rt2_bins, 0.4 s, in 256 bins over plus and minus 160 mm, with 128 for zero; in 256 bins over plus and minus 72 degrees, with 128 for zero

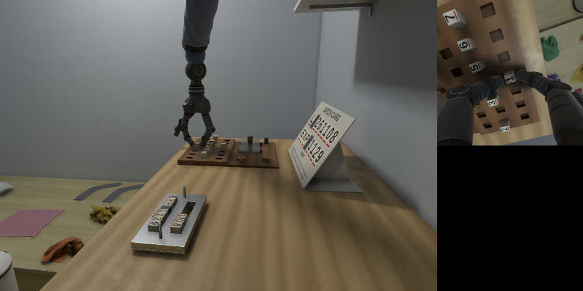R 714 -569 847, 0 0 -100, 34 94 0, 71, tips 0 -24 177, 15 21 178, -15 118 160. Base. Camera -299 -848 1122, 94 18 -27, 19 -98 -1

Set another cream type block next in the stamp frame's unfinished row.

0 128 128 128 128 128 128 149 128 133 128 128 125 128 128 128 128 128 128 128
